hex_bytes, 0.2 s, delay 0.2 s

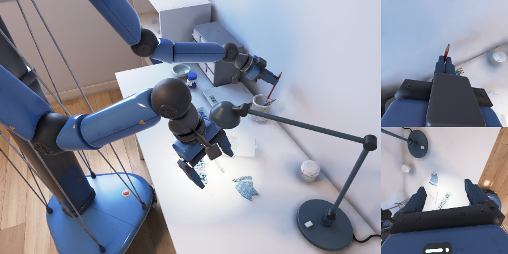R 53 520 379, 40 92 -2, -68 28 -67, 94. L 336 637 891, 86 50 -9, -17 12 -98, 6. Camera 1591, 0 71 70, 100 0 0

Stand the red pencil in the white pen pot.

8008008008008008000006E3802870800800800FFB
